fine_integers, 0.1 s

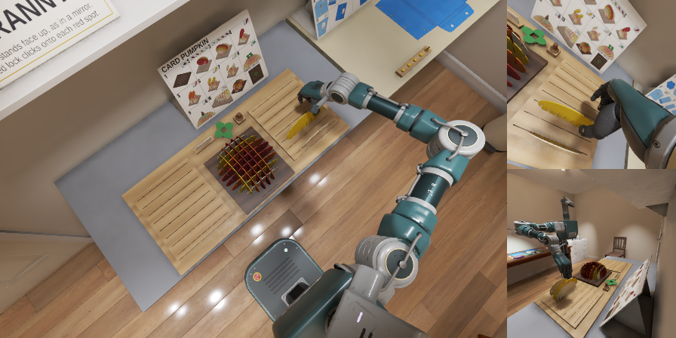R 522 -459 174, -11 -1 -99, 99 -1 -11, 39, tips 15 9 125, 15 82 125, 6 44 74, -10 40 66, -22 39 60. Base. Camera 274 37 1082, 20 -19 -96, -65 -76 1
52197,-45920,17381,-21745,-21629,1230,3867,1462,899,12456,1488,8153,12523,608,4378,7433,-998,4020,6587,-2154,3908,5959,0,0,0

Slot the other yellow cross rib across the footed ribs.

52474,-45974,16791,-21630,-21725,1172,2233,1471,2073,12455,1488,6945,12520,645,4377,7389,-1001,4024,6578,-2114,3906,5935,-3,-8,-2
